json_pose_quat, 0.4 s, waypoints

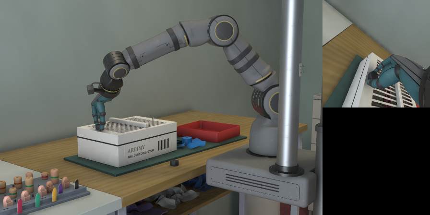R 475 317 123, 0 0 -100, 94 -35 0, 12, tips 13 22 105, 13 57 106, 5 36 62. Base. Camera -517 1225 385, 63 -76 -15, -77 -63 -1
{"arm": {"position": [0.475, 0.317, 0.123], "rotation": [0.001, 0.822, 0.569, 0.000], "gripper": 0.012, "thumb": [0.013, 0.022, 0.105], "index": [0.013, 0.057, 0.106], "middle": [0.005, 0.036, 0.062]}, "base": [0.000, 0.000, 0.000]}

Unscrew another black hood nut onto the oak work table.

{"arm": {"position": [0.476, 0.317, 0.125], "rotation": [0.002, 0.648, 0.762, -0.001], "gripper": 0.000, "thumb": [0.014, 0.035, 0.101], "index": [0.015, 0.042, 0.102], "middle": [0.005, 0.036, 0.058]}, "base": [0.000, 0.000, -0.001]}
